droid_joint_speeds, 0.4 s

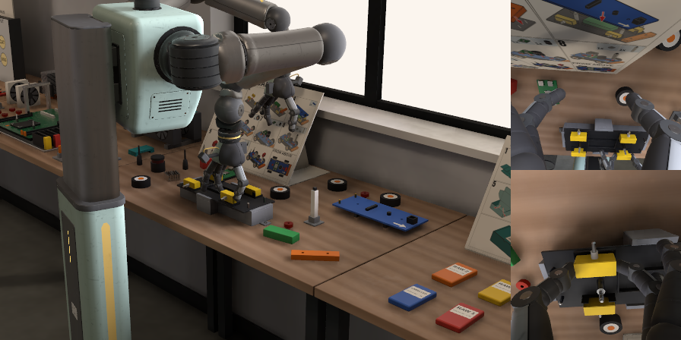R joints 93 0 -115 127 -67 -12 109, 266 5 854, -1 0 -100, -26 97 1, 43, tips 0 -32 144, 23 79 144, 0 29 146, -23 79 144. L joints 109 36 -117 102 -71 11 -101, 536 204 961, 1 0 -100, 26 -97 1, 75, tips 0 47 144, 23 -103 129, 0 -46 146, -23 -103 129. Torso joints 754. Base. Camera -624 -1819 1623, 44 83 -33, 88 -47 0

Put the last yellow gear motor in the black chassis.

[-0.03, 0.00, -0.03, -0.03, 0.01, -0.03, -0.02, 0.78, 0.000, -0.010, 0.006, 0.000, 0.000, 0.000, 0.000, 0.012, 0.011, 0.000, 0.000, 0.000, 0.00, 0.00, 0.00, 0.00, 0.00, 0.00, 0.00, 0.40, 0.000, 0.000, 0.000, 0.000, 0.000, 0.000, 0.000, 0.000, 0.000, 0.000, 0.000, 0.000, 0.000, 0.000, 0.000, 0.000]
